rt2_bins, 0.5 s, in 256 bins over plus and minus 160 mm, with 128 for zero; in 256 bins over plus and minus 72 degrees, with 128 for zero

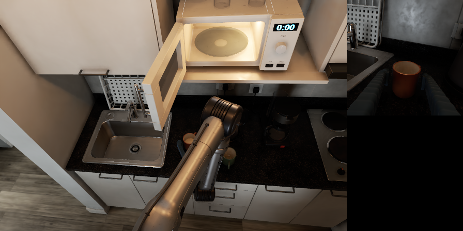R 784 -90 47, 89 25 -38, 26 -96 -1, 100. Camera 5 -210 1273, 62 16 -77, 12 -99 -10

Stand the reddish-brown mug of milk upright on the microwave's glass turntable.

0 129 128 128 128 128 127 161
